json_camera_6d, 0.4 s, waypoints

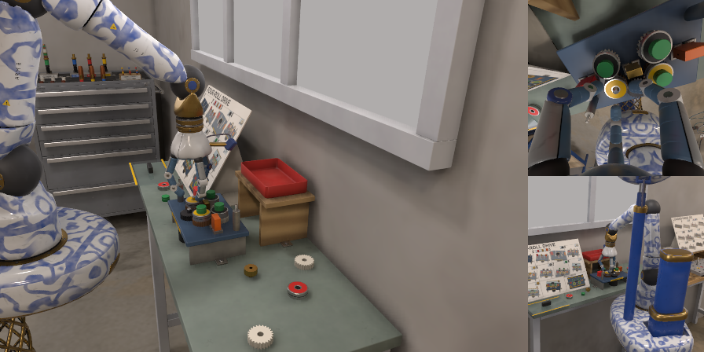R -166 35 968, -1 93 38, -47 33 -82, 42, tips 0 -29 146, 25 15 147, -25 14 147. Base. Camera 502, 2 -93 -37
{"arm": {"position": [-0.166, 0.035, 0.968], "rotation": [0.883, 0.188, -0.430, -0.469, 0.327, -0.821], "gripper": 0.042, "thumb": [0.000, -0.029, 0.146], "index": [0.025, 0.015, 0.147], "middle": [-0.025, 0.014, 0.147]}, "base": [0.000, 0.000, 0.000]}

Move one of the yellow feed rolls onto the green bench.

{"arm": {"position": [-0.166, 0.051, 0.975], "rotation": [0.883, 0.187, -0.430, -0.469, 0.327, -0.821], "gripper": 0.039, "thumb": [0.000, -0.027, 0.146], "index": [0.023, 0.014, 0.147], "middle": [-0.022, 0.013, 0.147]}, "base": [0.000, 0.000, 0.000]}
